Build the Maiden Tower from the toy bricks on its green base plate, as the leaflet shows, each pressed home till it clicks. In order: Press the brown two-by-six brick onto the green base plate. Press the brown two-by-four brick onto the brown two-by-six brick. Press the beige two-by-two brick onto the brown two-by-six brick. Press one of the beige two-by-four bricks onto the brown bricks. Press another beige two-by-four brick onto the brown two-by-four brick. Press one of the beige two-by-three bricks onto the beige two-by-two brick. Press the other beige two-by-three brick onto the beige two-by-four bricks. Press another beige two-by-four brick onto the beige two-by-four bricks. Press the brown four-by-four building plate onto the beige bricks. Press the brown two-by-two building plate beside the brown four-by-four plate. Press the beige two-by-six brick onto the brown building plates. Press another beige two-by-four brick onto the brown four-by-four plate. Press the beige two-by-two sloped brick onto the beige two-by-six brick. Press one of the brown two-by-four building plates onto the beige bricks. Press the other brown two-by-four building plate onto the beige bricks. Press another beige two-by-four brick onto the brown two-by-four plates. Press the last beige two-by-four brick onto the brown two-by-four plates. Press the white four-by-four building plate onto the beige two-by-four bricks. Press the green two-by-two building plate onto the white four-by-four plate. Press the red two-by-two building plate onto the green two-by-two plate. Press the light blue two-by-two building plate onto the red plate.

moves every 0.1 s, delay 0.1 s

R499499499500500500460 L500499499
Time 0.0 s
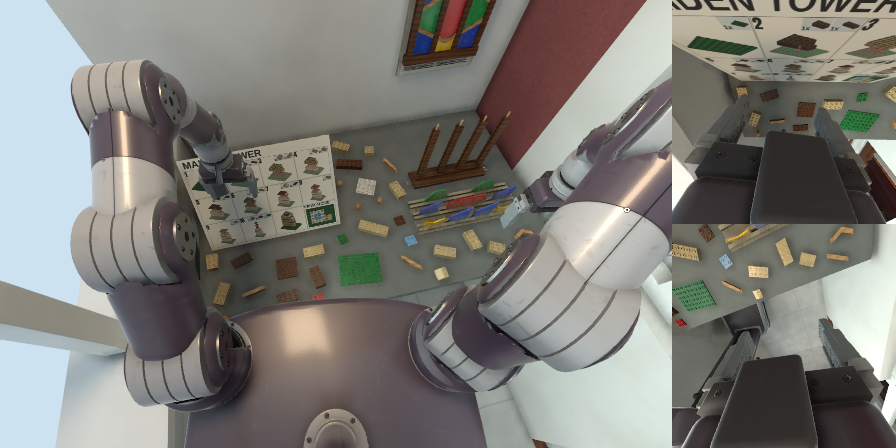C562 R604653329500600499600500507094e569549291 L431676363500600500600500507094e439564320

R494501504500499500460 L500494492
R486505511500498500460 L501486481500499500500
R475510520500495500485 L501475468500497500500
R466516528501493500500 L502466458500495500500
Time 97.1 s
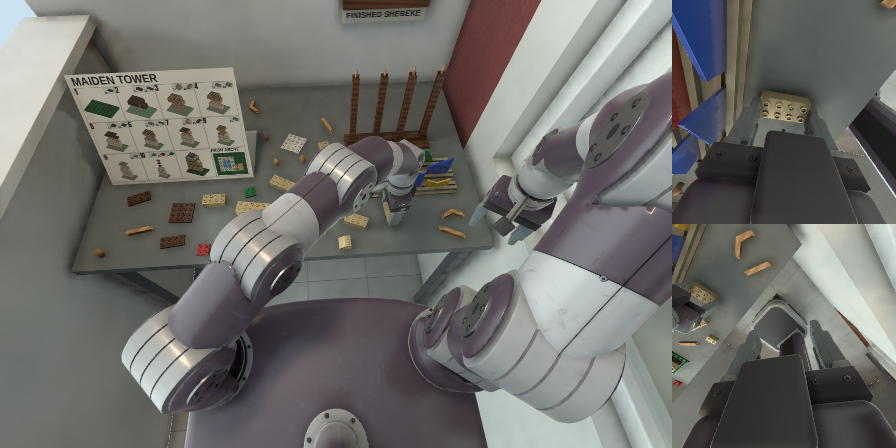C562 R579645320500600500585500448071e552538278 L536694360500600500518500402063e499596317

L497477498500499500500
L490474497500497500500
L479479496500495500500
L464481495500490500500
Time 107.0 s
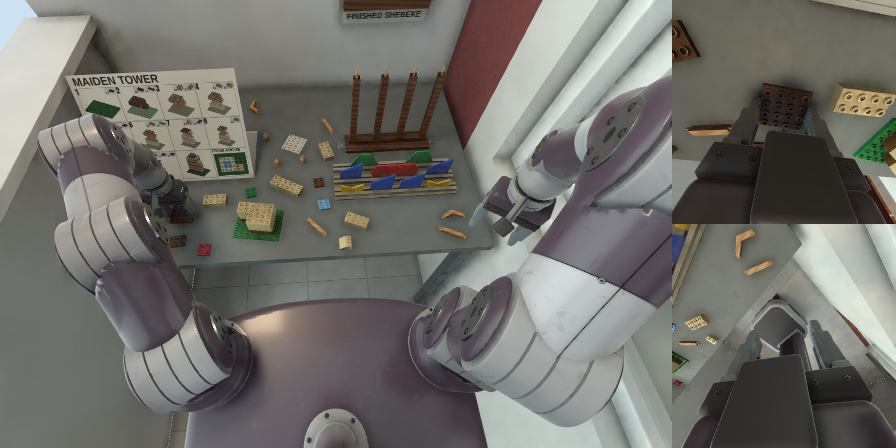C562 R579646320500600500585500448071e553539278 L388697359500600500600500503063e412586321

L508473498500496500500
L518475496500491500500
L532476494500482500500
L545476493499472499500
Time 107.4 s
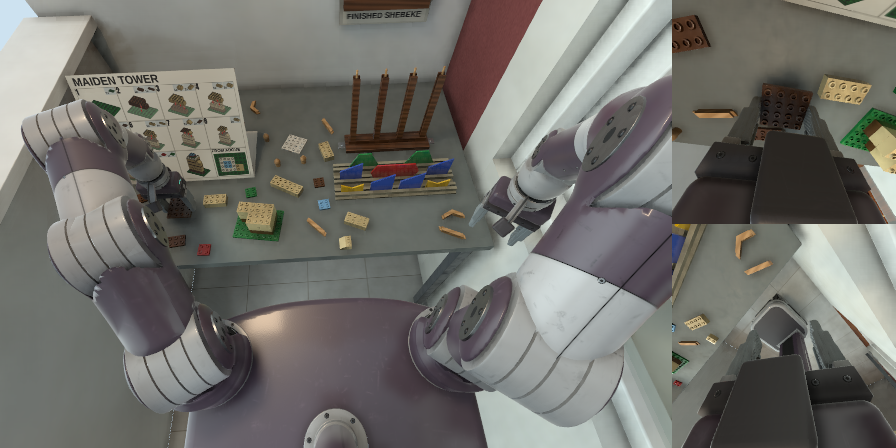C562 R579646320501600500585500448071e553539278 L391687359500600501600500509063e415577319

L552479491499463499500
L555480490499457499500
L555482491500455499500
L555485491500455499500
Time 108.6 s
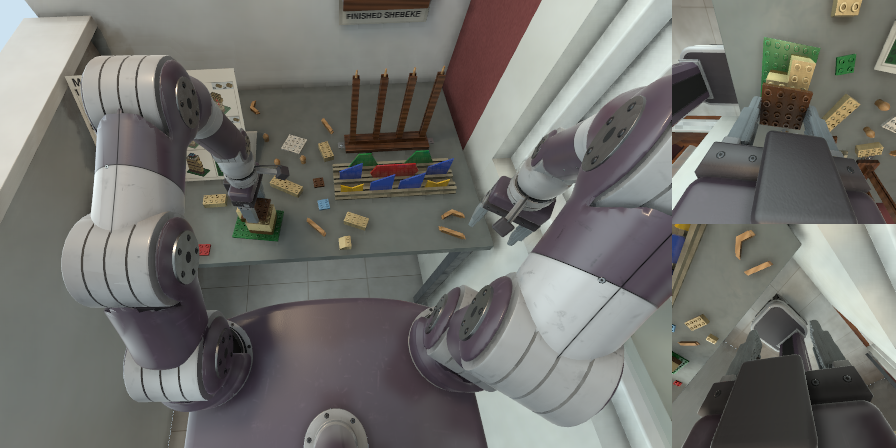C562 R579646320500600500585500448071e553539278 L447676351500600500509500600063e448559314

hold
hold
hold
L499504500
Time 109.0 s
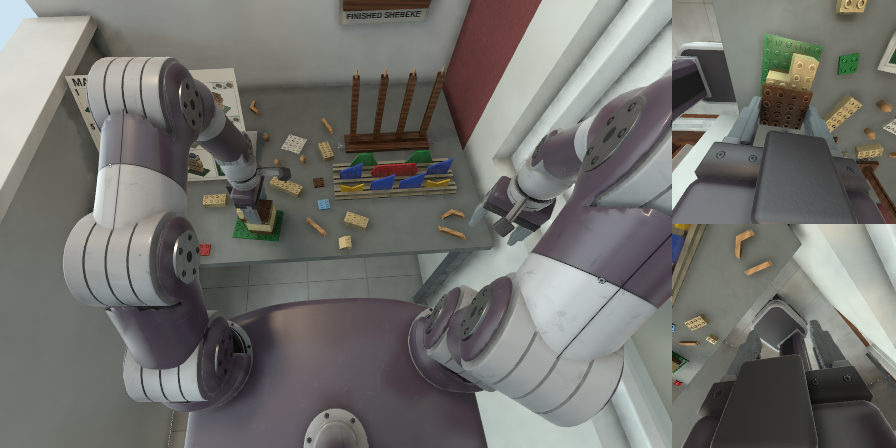C562 R579646320500600500585500448071e553539278 L448676351500600500509500600063e449559315

L499507501
L499507500
L499505500
L499505499
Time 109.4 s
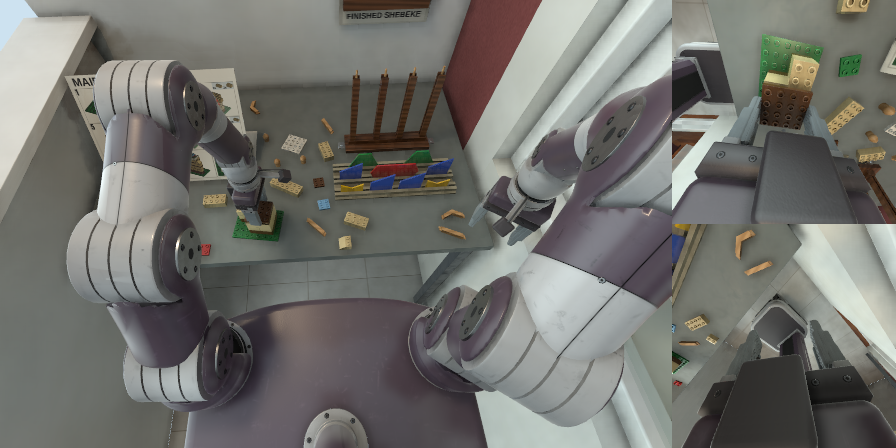C562 R579646320500600500585500448071e553539278 L447679351500600500509500600063e448561316

L500505499
L500507499
L500509499
L500512499499500498500
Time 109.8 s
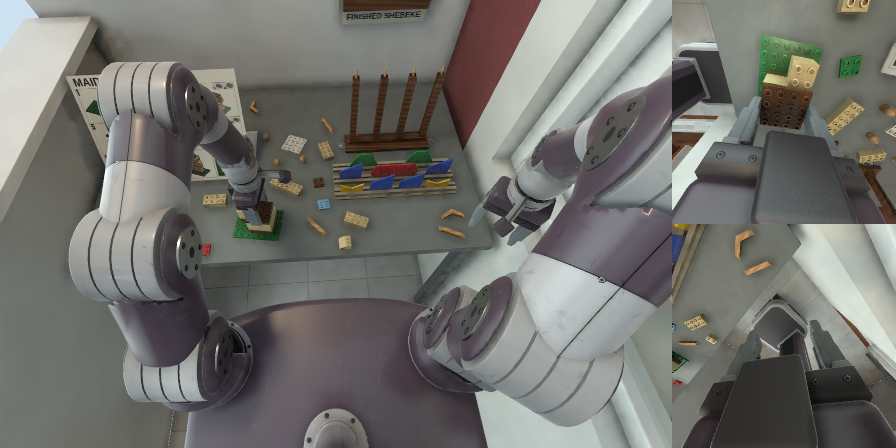C561 R579646320500600500585500448071e553539279 L447680352500600500509500600063e448562317

L500514499499500497500
L500517499500500498500
L500519499502500499500
L499518499502500502500
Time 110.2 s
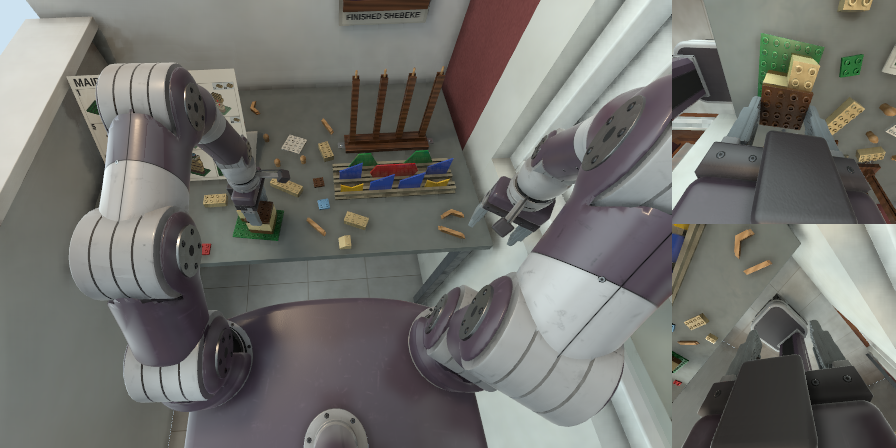C561 R579646321500600501585500448071e553539280 L447681353502600501509499600064e447563318

L499513499501500504490
L499513499499501503490
L499512499497501502490
L499509499498500500500
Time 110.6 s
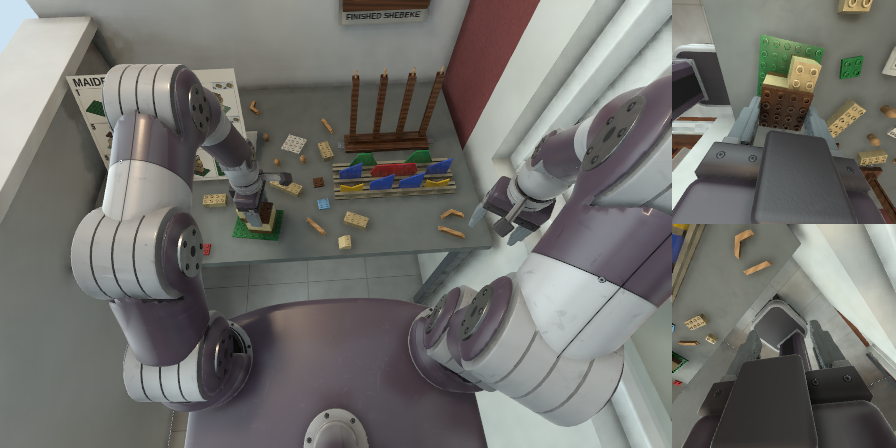C561 R579646321500600500585500448071e553539279 L447681352499600501509499600063e448563318

L499505499500500498500
L499502499
L500500499
hold
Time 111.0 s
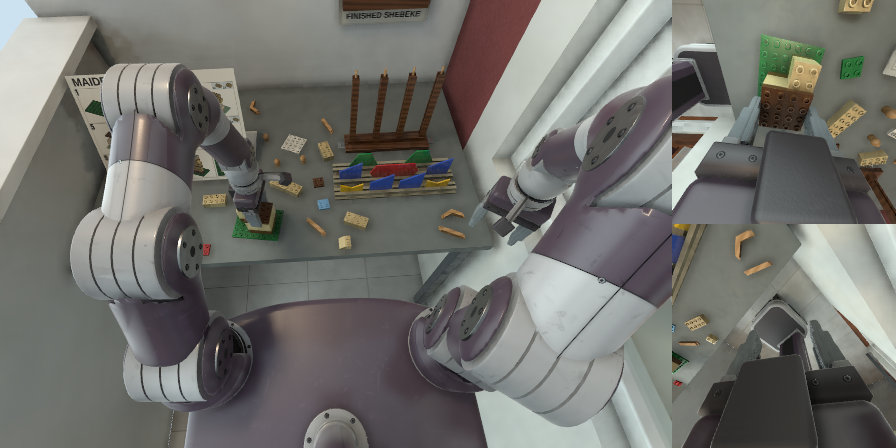C562 R579646320500600500585500448071e553539278 L447681351499600500508500600063e448563317

hold
hold
L500500499500501499514
L500500499500501499508
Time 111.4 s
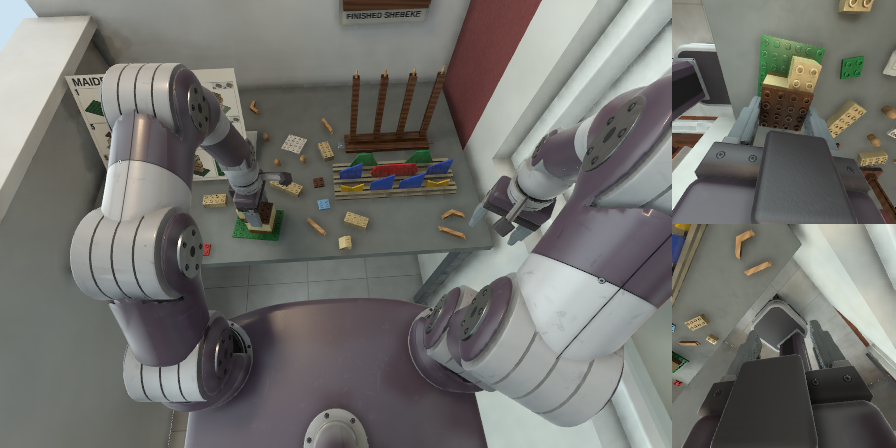C562 R579646320500600500585500448071e553539278 L447681351499600500509500600068e449563317

L500498499
L500489499
L499481499
L499484499
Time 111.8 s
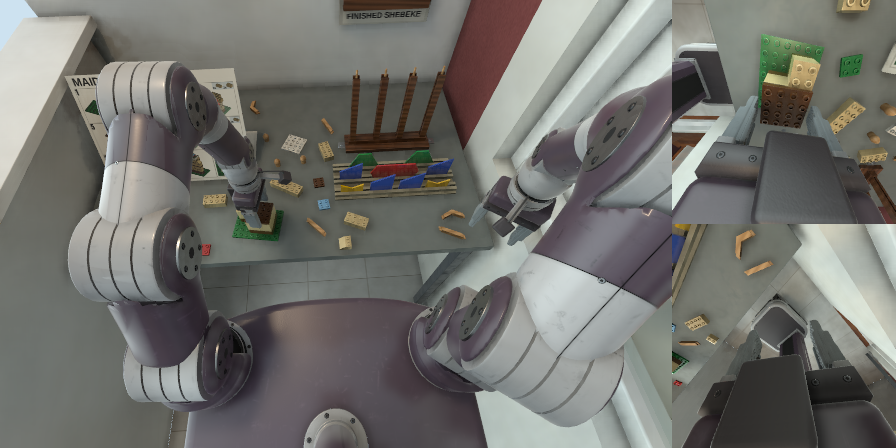C562 R579646320500600500585500448071e553539278 L447679351500600500510500600071e448562316

L499494500
hold
hold
hold
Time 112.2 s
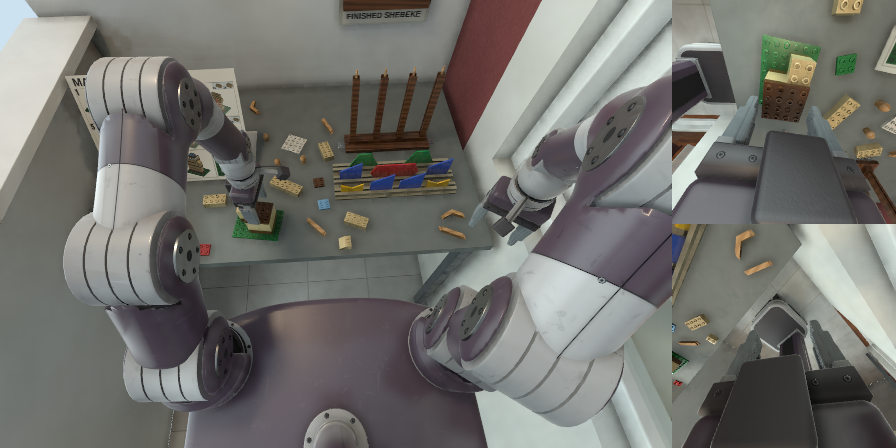C562 R579646320500600500585500448071e553539278 L447676352500600500510500600071e448559315

L500499499500500500465
hold
hold
hold
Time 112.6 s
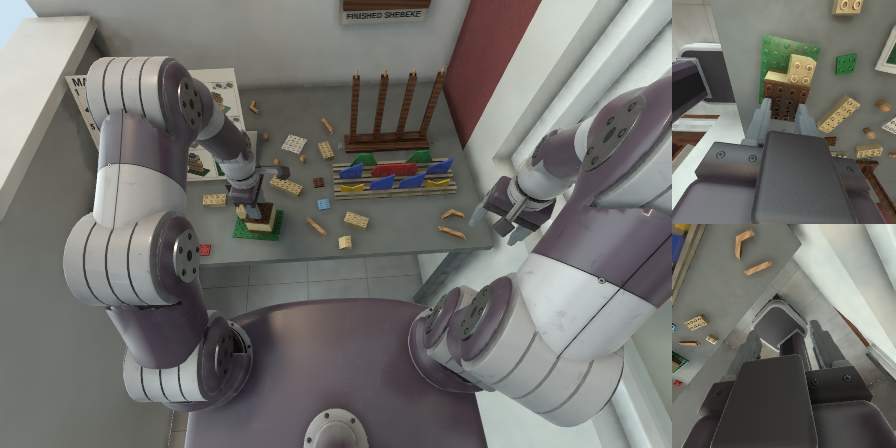C562 R579646320500600500585500448071e553539278 L447676352500600500510500600036e448559315

L499501499
L499505499
L500507499
L500506499
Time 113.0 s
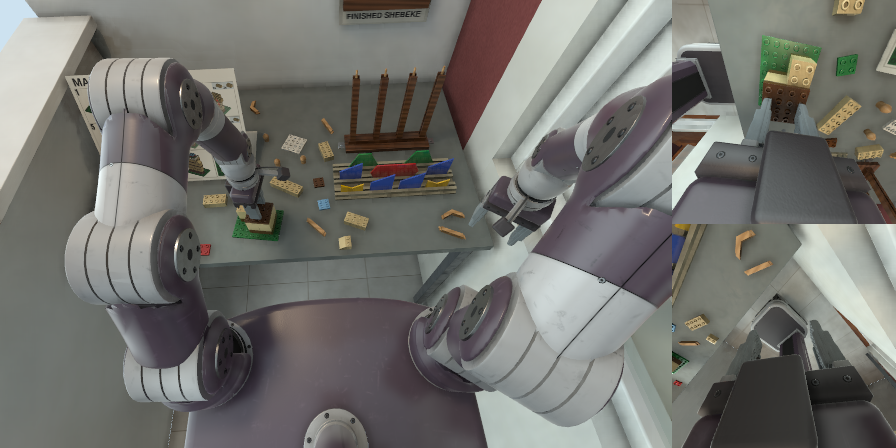C562 R579646320500600500585500448071e553539278 L447678352500600500510500600036e448560315

L500505499
L500506499
L500509499500500499500
L500511499499500498500
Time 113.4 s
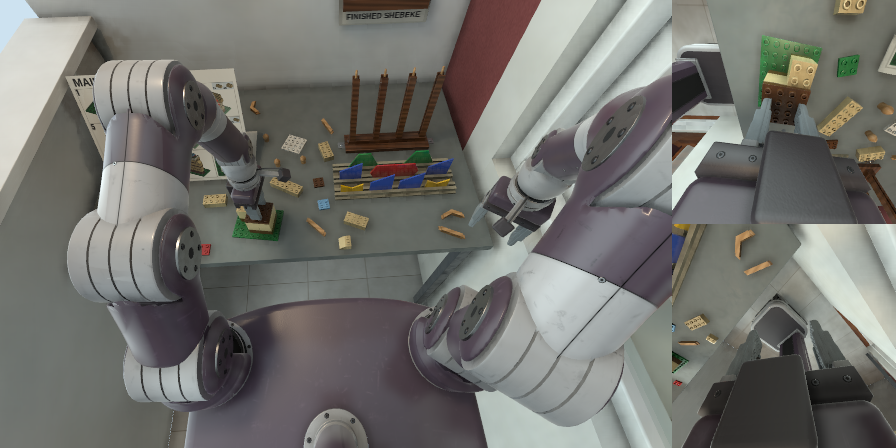C561 R579646320500600500585500448071e553539279 L447678352500600500509500600036e448561317

L500513499500500497500
L500514499502500497500
L500515499502499500500
L500515499502499503500
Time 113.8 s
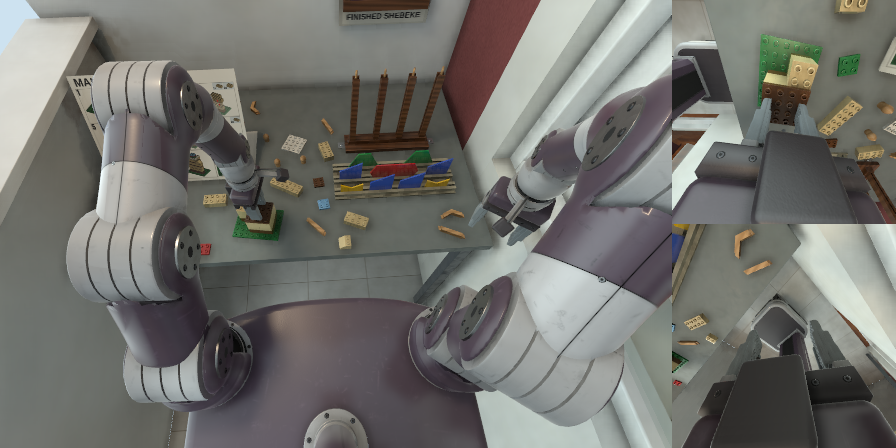C561 R579646321500600501585500448071e553539280 L447679353502600501509499600036e447562318

L500515499500500503500
L500515499498500501500
L500516499
L500518499500500498500
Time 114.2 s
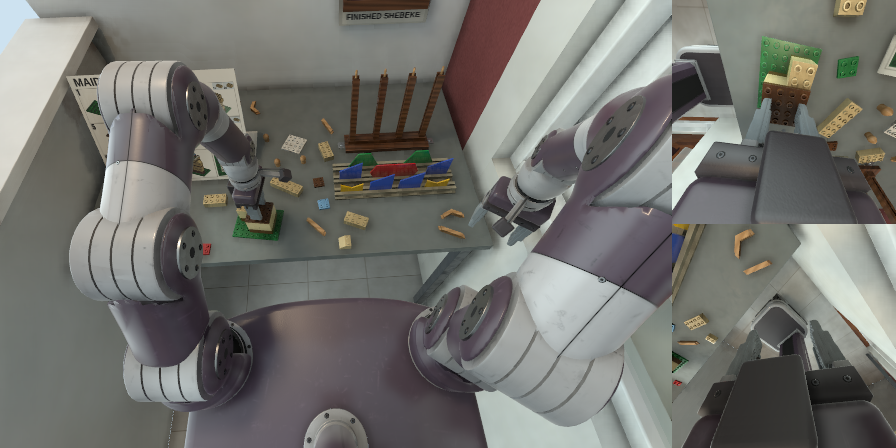C561 R579646321500600501585500448071e553539280 L447679353498600500509500600036e449562318

L500516499
L500510499
L500504499
L500500499
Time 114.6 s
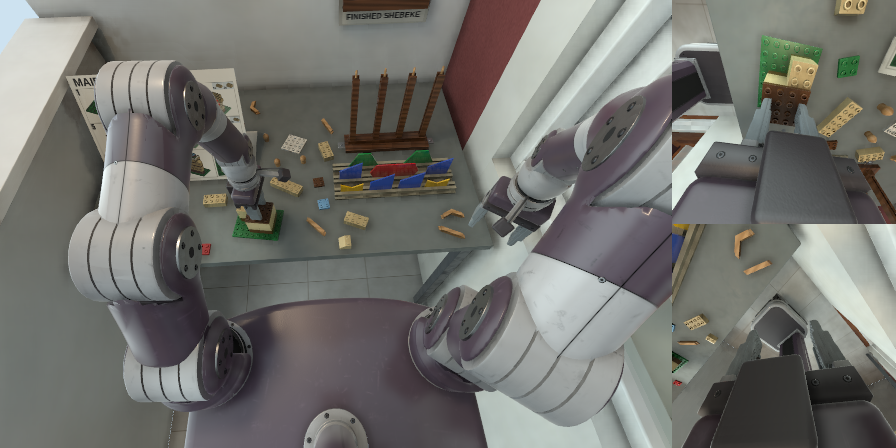C561 R579646320500600500585500448071e553539279 L447679352500600500509500600036e448562317

L500495499
L500489499
L500489498
L500494498
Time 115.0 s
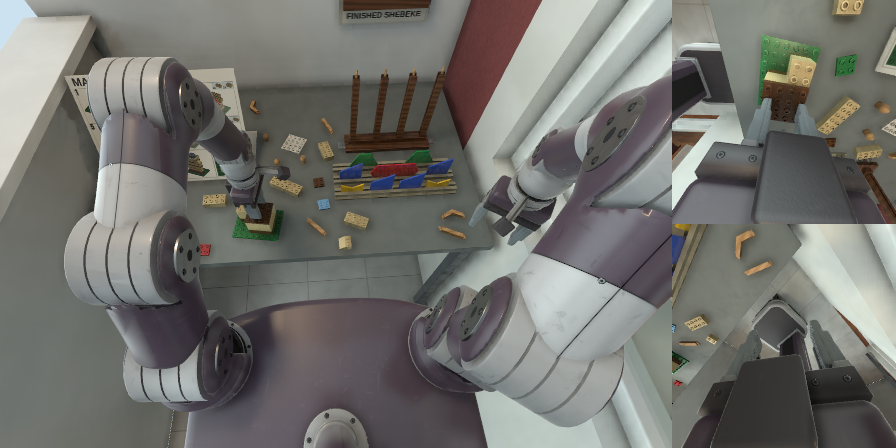C562 R579645320500600500585500448071e553539278 L447676352500600500509500600036e448560315

hold
hold
hold
hold
hold
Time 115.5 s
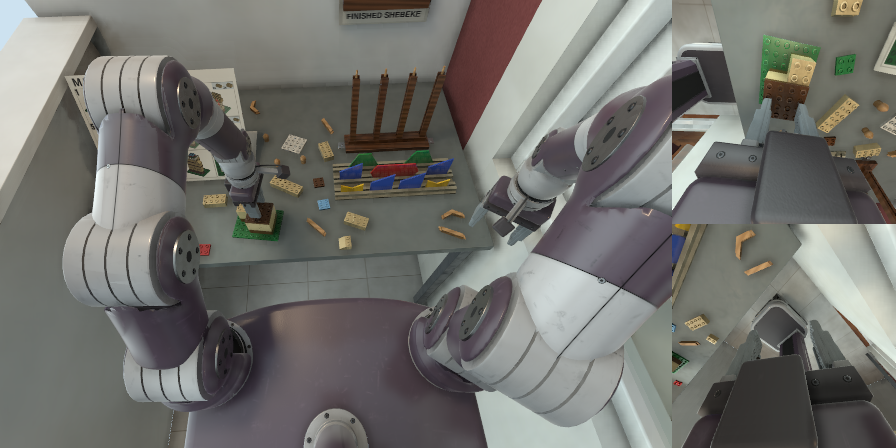C562 R579646320500600500585500448071e553539278 L447675351500600500509500600036e448559314

L499500499
hold
L499499499
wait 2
L507493505500499500507
L516488514500498500500
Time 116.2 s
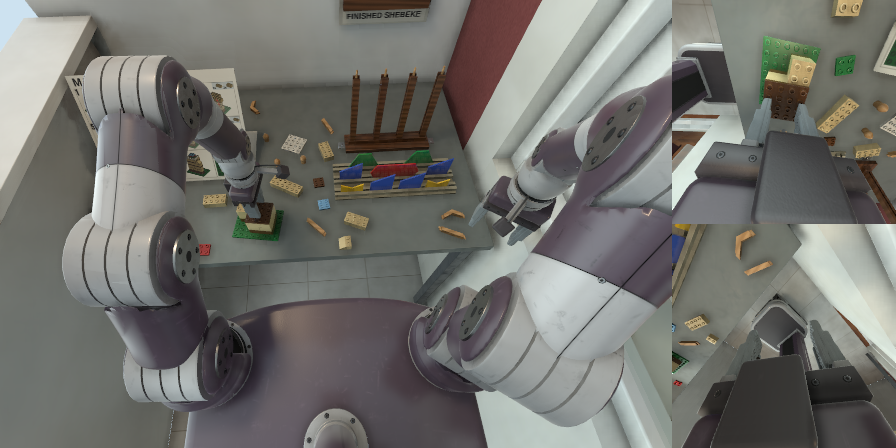C562 R579646320500600500585500448071e553539278 L447675352500600500509500600037e448559314

L527490525500496500500
L536497533500493499500
L541505538500492499500
L543510540501491500500
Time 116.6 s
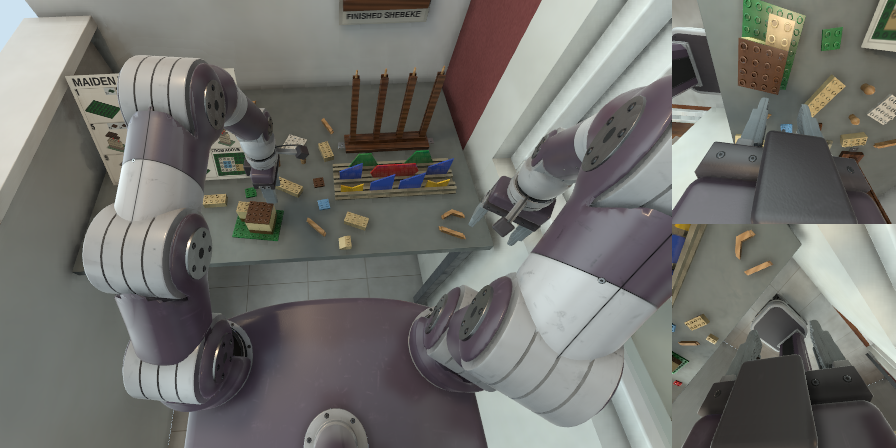C562 R579646320500600500585500448071e553539278 L459672363500600499501501600043e454561317

L543514540501490500500
L541516538501491499500
L535518532501493499500
L528518526501495499500
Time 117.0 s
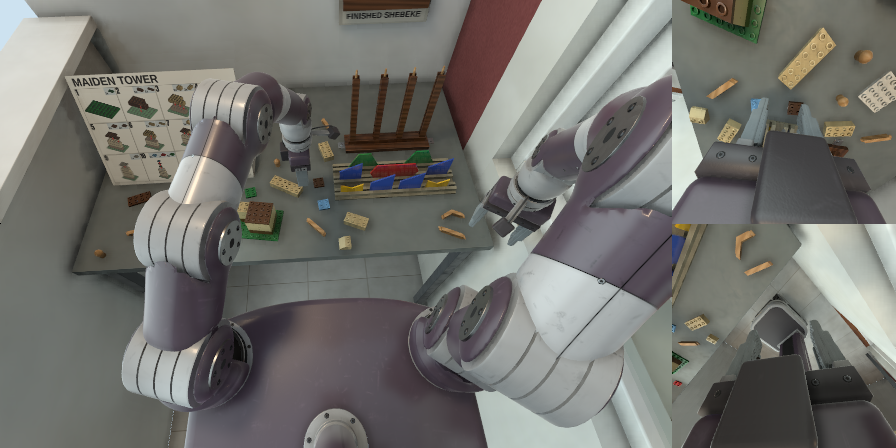C562 R579646320500600500585500448071e553539278 L476678380500600499488501599043e464576326

L518517517501497499500
L510514509
L503508503
hold
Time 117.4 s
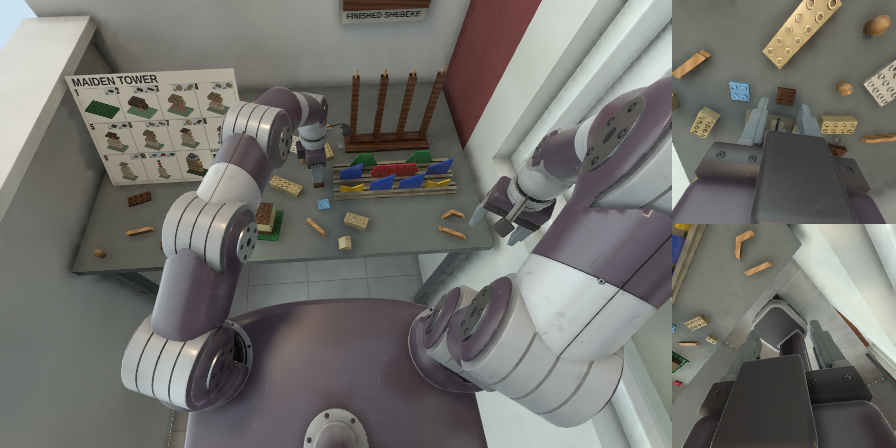C562 R579646320500600500585500448071e553539278 L483685386500600499484501599043e469589331

L499500499501499500500
hold
hold
L500510501500499500500
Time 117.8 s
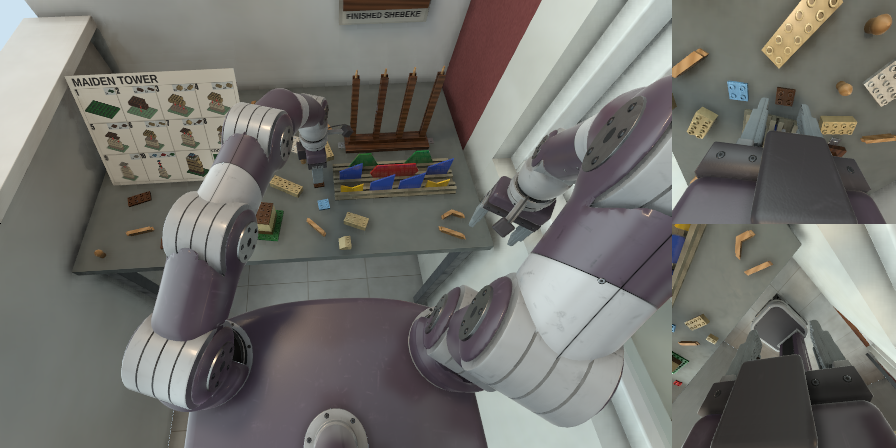C562 R579646320500600500585500448071e553539278 L483686387500600500483500599043e469589331

L500520501500497500500
L499524500
L499520500
L499514500
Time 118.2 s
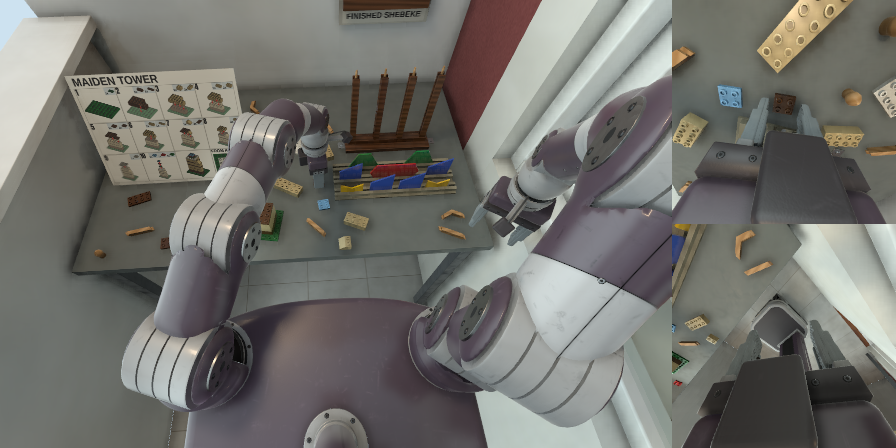C562 R579646320500600500585500448071e553539278 L483694387500600499481501598043e470595332

L499508499
hold
L500500499
hold
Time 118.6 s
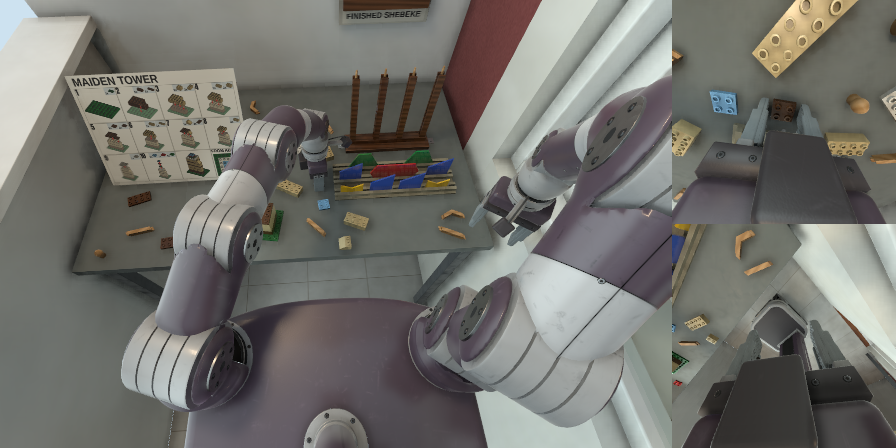C562 R579646320500600500585500448071e553539278 L484697387500600500481500598043e470599333

L500499499500500500460
L499499499500500500460
L499499499500500500460
hold
hold
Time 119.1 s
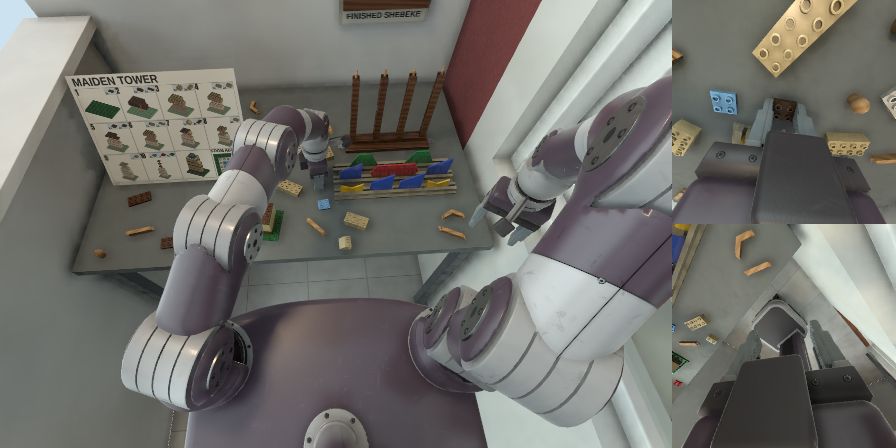C562 R579646320500600500585500448071e553539278 L484697387500600500481500598031e470599333

hold
L499487499
L498475498
L490470493500501499500
L479473486500503500500
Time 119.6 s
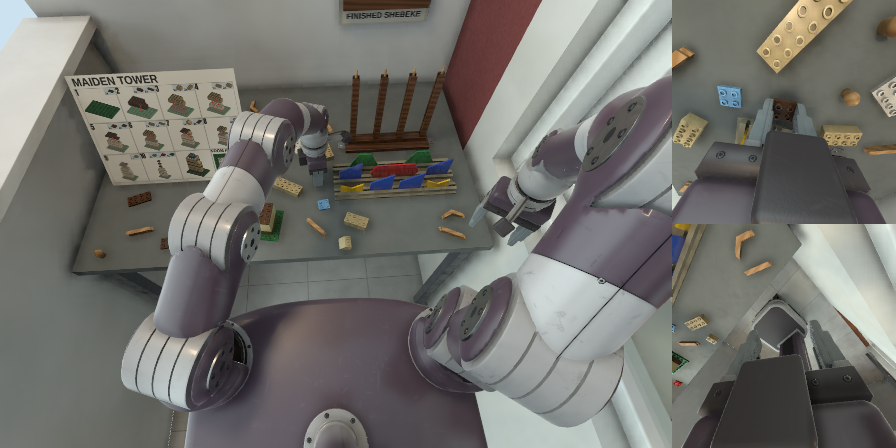C562 R579646320500600500585500448071e553539278 L483690387500600500481500598031e469594332

L465476478500505500500
L454477471499507500500
L447479467499509500500
L445481466499510501500
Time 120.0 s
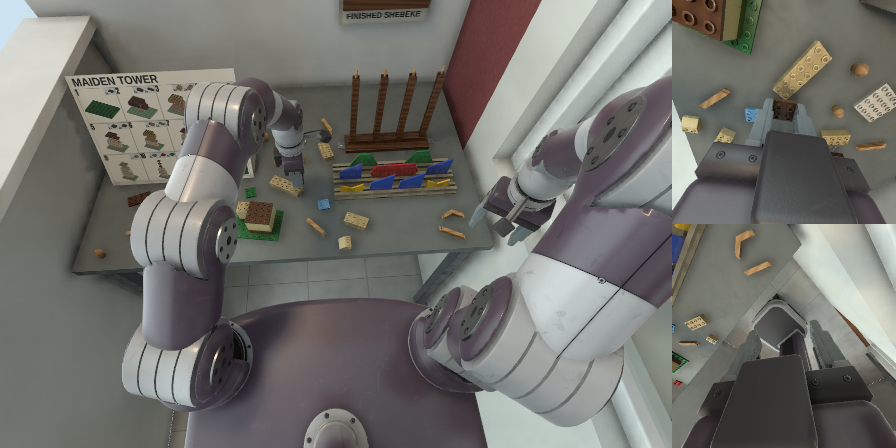C562 R579646320500600500585500448071e553539278 L468680377501600501489499599031e462577327

L444483465499511501500
L445486465499510501500
L449491468499508501500
L457497472499506501500
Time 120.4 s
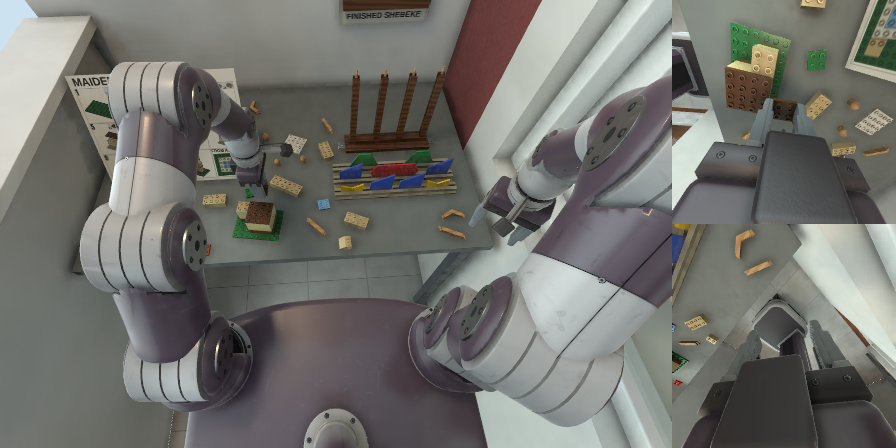C562 R579646320500600500585500448071e553539278 L445674363501600501504499600031e449564319

L470504481499504501500
L483508489
L492507495
L498502498
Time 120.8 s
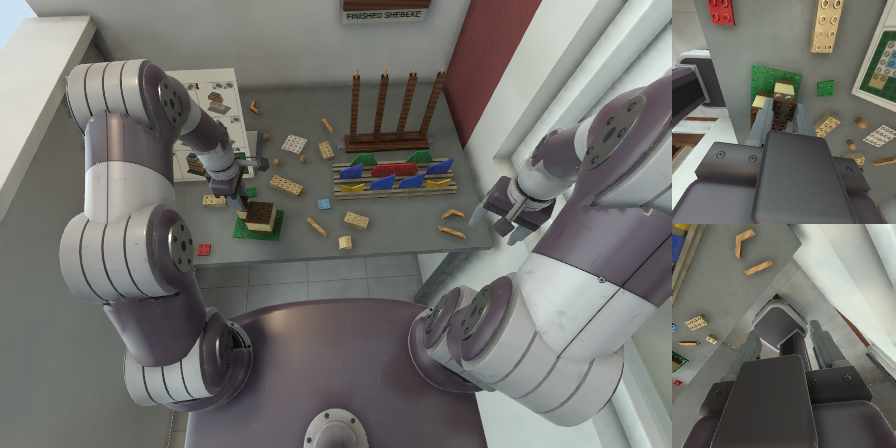C562 R579646320500600500585500448071e553539278 L435676357500600500508500600031e441562316

hold
hold
L500503498
L501506498500501500500
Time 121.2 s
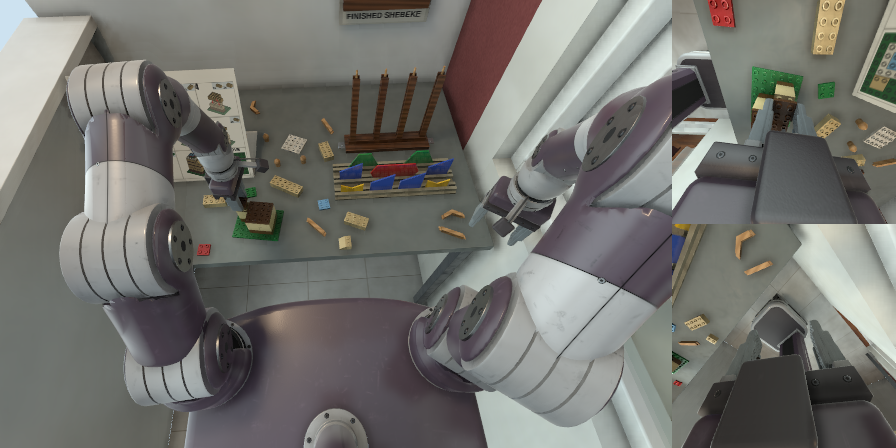C562 R579646320500600500585500448071e553539278 L435676357500600500508500600031e441562316

L501506499
L501504500
L501502499
L501502499
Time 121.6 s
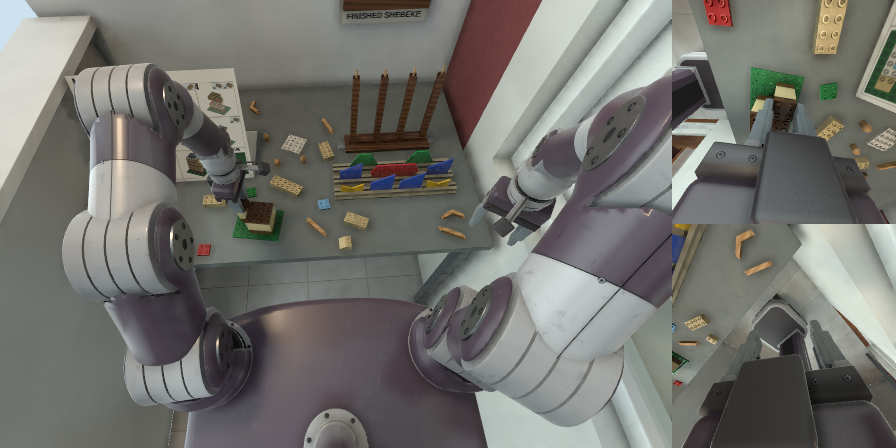C562 R579646320500600500585500448071e553539278 L435679356500600500509500600031e441564317

L500503499
L500505499
L500506499
L500508499
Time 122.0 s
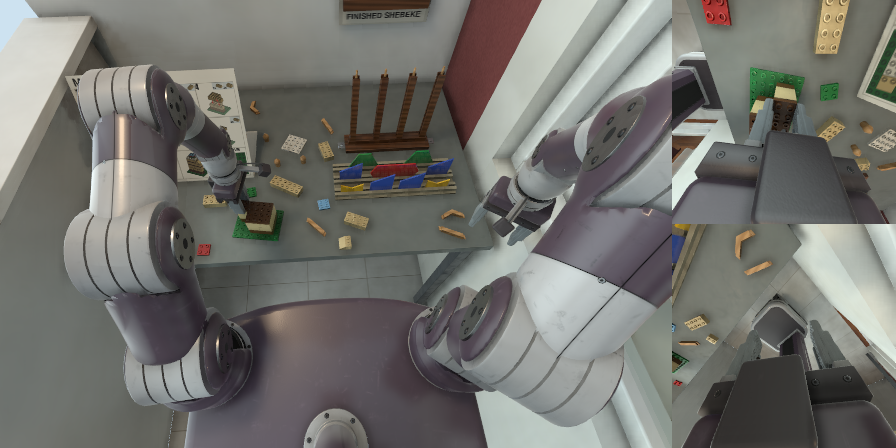C562 R579646320500600500585500448071e553539279 L435680357500600500509500600031e441565318

L500509499
L500510499
hold
hold
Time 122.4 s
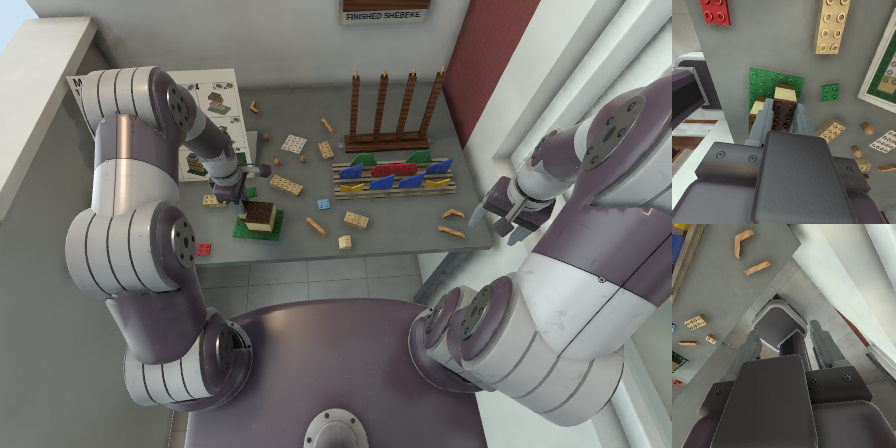C561 R579646321500600500585500448071e553539279 L435681357499600500509500600031e441566320

L500505499
L500501499
L500500499
hold
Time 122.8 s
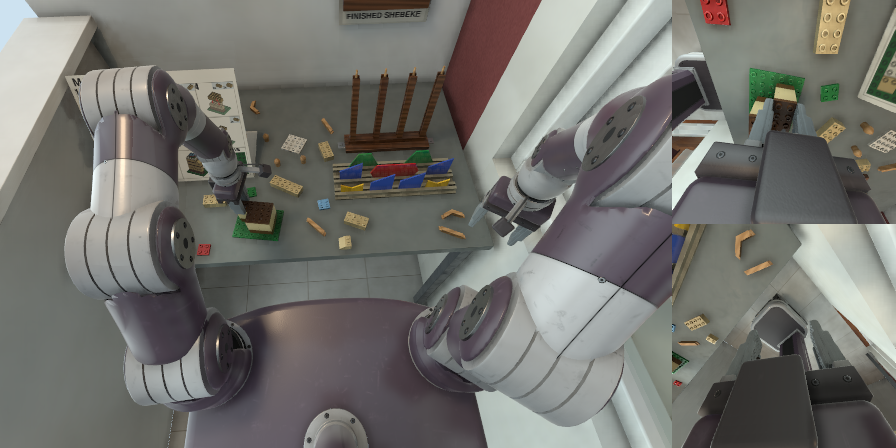C562 R579646320500600500585500448071e553539278 L435681356499600500509500600031e441565318

hold
L500500499500500499515
L500500499500500499508
hold
hold
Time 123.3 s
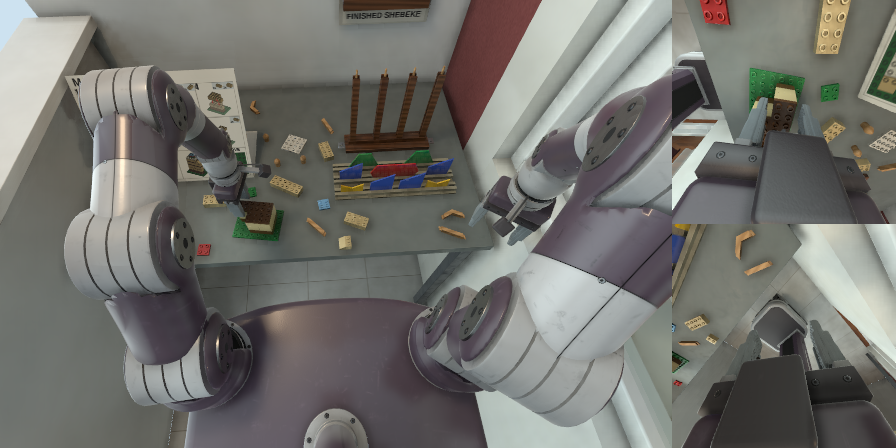C562 R579646320500600500585500448071e553539278 L435681356500600500509500600044e441565318

hold
hold
L501487500
L505477504500502500500
L518479516500507500500
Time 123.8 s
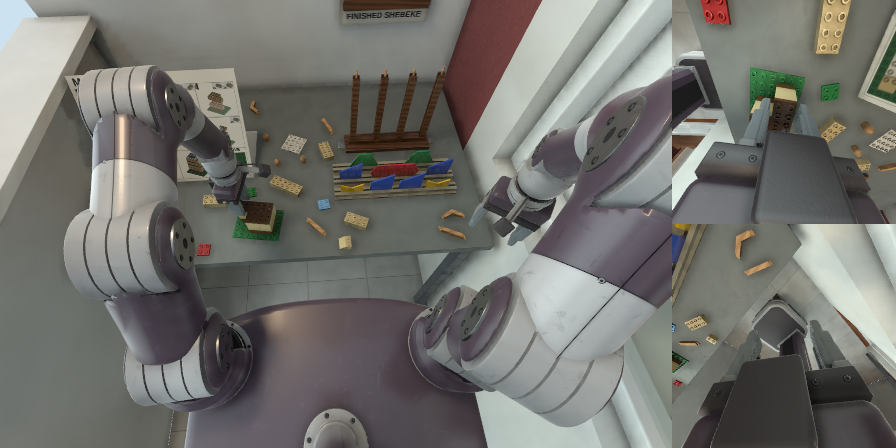C562 R579646320500600500585500448071e553539278 L435679356500600500509500600039e441564317

L531489530500511500504
L541502540500516500500
L544513542500519500500
L540519538500518500500
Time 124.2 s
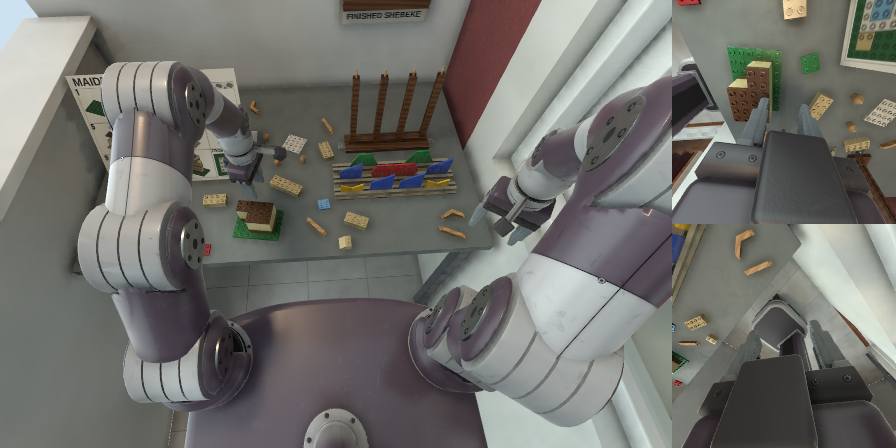C562 R579646320501600500585500448071e553539278 L447674368500600500524500597043e448566321

L533522532501514499500
L522521520501509499500
L511517510
L505510504
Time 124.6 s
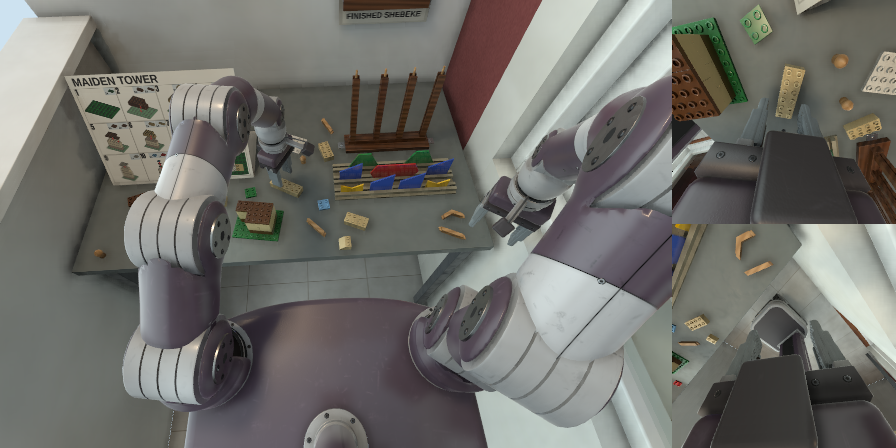C562 R579646320500600500585500448071e553539278 L460683381500600499544501590043e456580329

hold
hold
hold
L496507499
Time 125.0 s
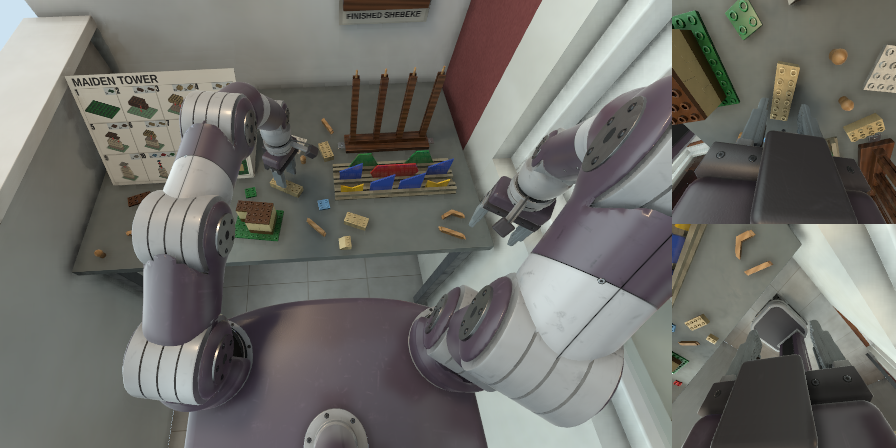C562 R579646320500600500585500448071e553539278 L462686382500600500544500590043e457583330

L494514499501499500500
L496518499
L498518499
L500513499
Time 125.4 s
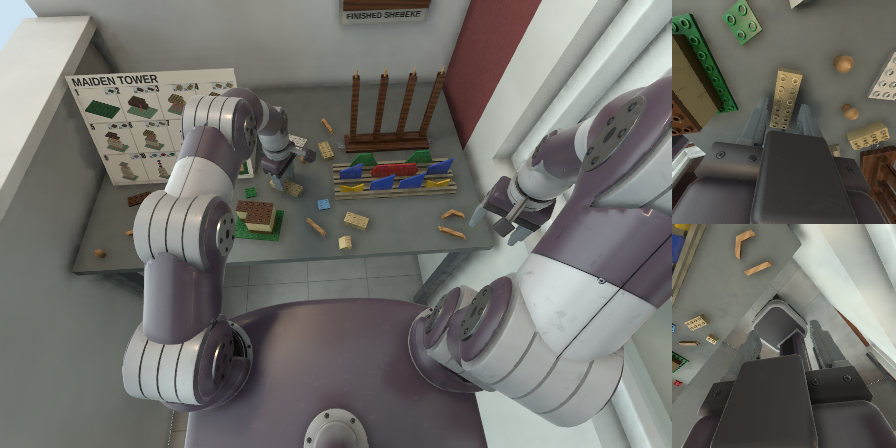C562 R579646320500600500585500448071e553539278 L460691382500600500543500590043e456586331

L500508499
L500503500
hold
hold
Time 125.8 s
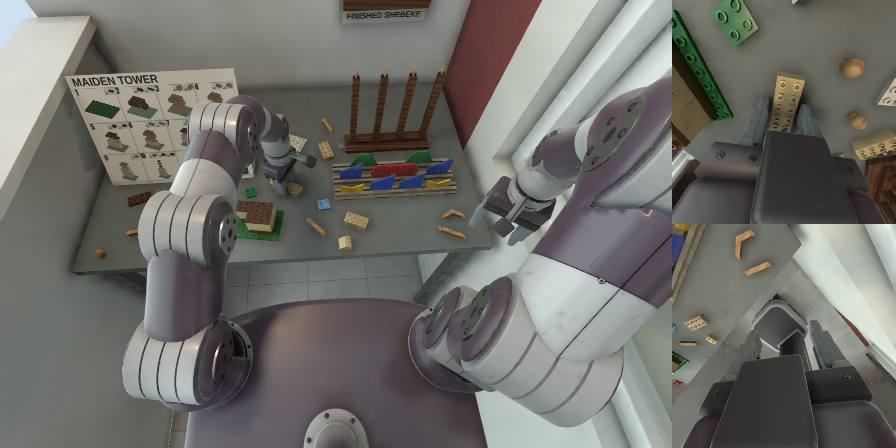C562 R579646320500600500585500448071e553539278 L460695382500600500544500590043e456589332

L499499499500500500460
L500499499500500500460
L500499499500500500460
L500499499500500500490
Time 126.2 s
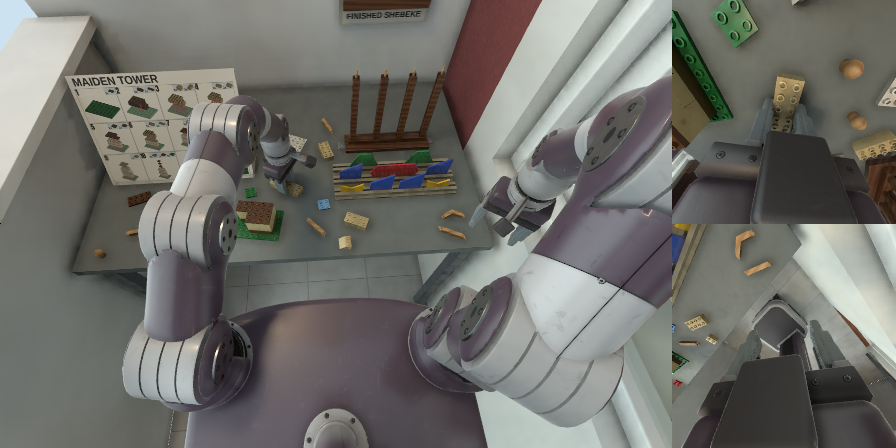C562 R579646320500600500585500448071e553539278 L460695382500600500544500590031e456589332

L499499499500500500490
L499499499500500500490
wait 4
L500488499
L499477498
L497472494500498500500
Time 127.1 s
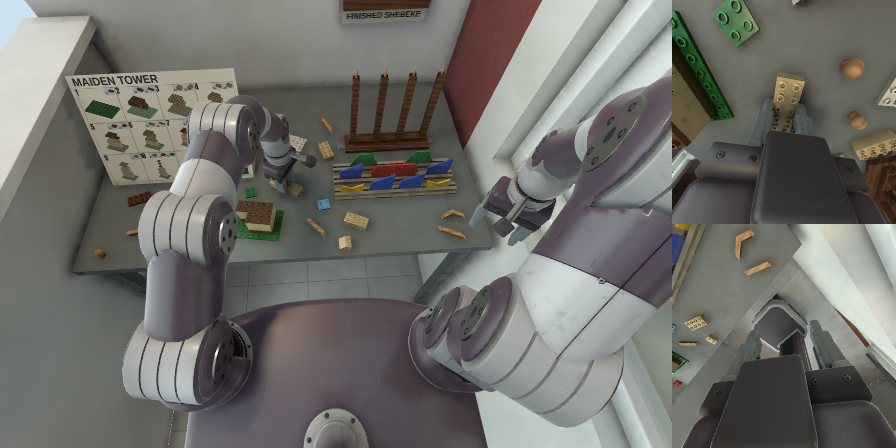C562 R579646320500600500585500448071e553539278 L460694382500600500544500590031e456588332

L493473488500496500500
L486471478500491500500
L479470468499487500500
L474471460499483500500
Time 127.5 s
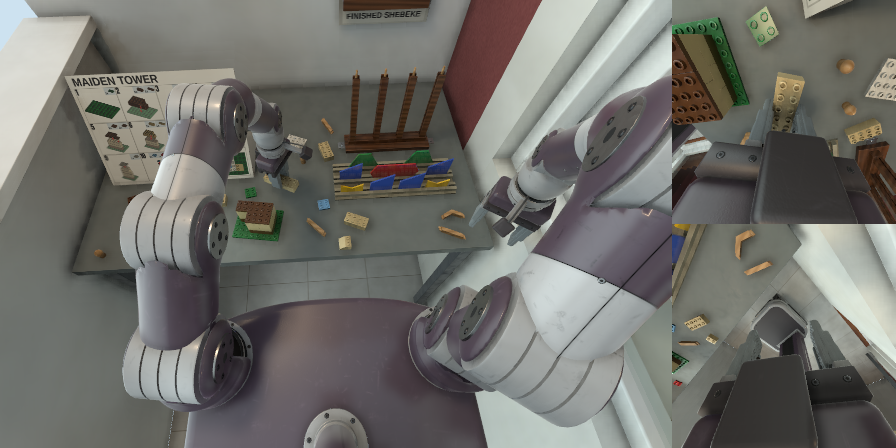C562 R579646320500600500585500448071e553539278 L457682378500600501538499593031e454576327

L473475458499482500500
L475482461499485500500
L479490467498489500500
L486500478498494500500
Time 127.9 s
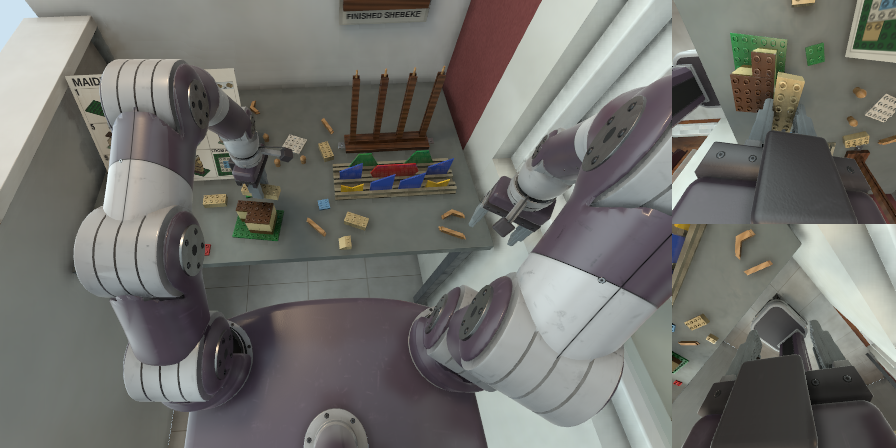C562 R579646320500600500585500448071e553539278 L447672362500600502515498599031e448561316

L492507488499497500500
L497507494
hold
hold
